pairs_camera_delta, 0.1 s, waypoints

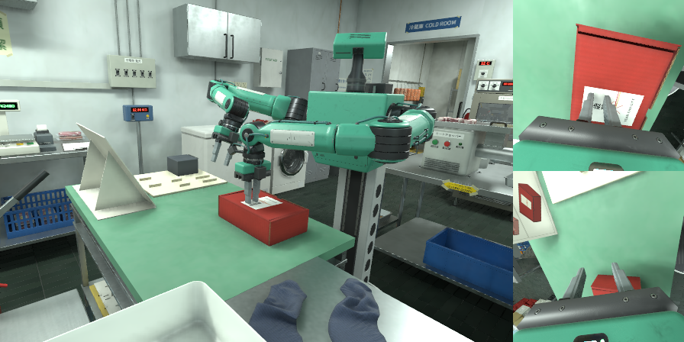R -135 -39 1147, -30 95 0, 70 22 68, 50. L -15 88 973, -5 96 26, 77 -13 63, 19. Base. Camera 427, 4 -96 -26

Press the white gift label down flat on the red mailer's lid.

R: position x=-2 y=+0 z=-2 rotation rx=+0.3 ry=-0.2 rz=+0.4 | L: position x=+10 y=-6 z=+4 rotation rx=+0.2 ry=+0.1 rz=+0.0 grip=-1 | base forward=+0 left=+0 turn_left=-0.1
